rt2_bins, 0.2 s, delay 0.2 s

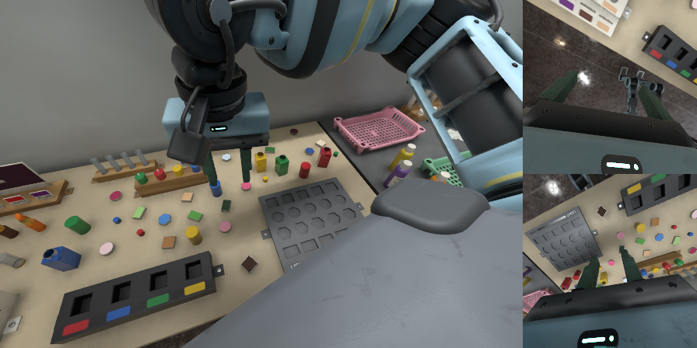R 388 -104 1024, 0 0 -100, 40 92 0, 40. L 335 369 978, 0 0 -100, 0 -100 0, 110. Base. Head -32 50. Camera 194 -41 1263, 55 -34 -77, -53 -85 0

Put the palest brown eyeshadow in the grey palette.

0 135 110 121 128 128 99 163 128 128 128 128 128 128 0 128 128 128 128 128
